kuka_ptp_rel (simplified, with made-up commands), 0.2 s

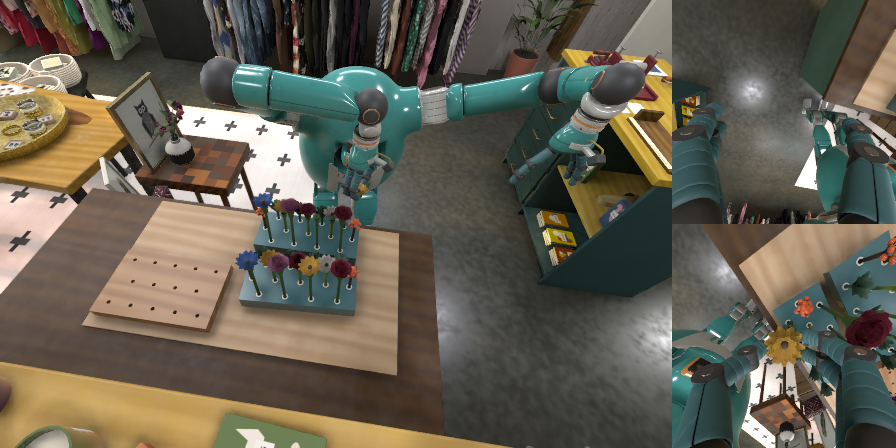R joints 145 55 -90 113 -53 82 -56, 358 -38 238, 1 1 -100, 76 -65 0, 33, tips 0 -25 145, 12 25 146, -12 24 146. L joints 136 94 -84 91 -66 115 -60, 426 395 324, 0 0 -100, 0 -100 0, 126, tips 0 75 145, 12 -74 147, -12 -74 147. Torso joints 434. Base. Camera 924 -177 823, -61 9 -79, 9 100 5

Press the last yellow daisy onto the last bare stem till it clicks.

R: PTP_REL {A1 0.76, A2 5.43, A3 -0.04, A4 -1.78, A5 1.19, A6 4.61, A7 -5.58}
R: GRIP(17.6)
L: PTP_REL {A1 -0.08, A2 -0.02, A3 -0.05, A4 0.00, A5 -0.01, A6 -0.07, A7 -0.03}
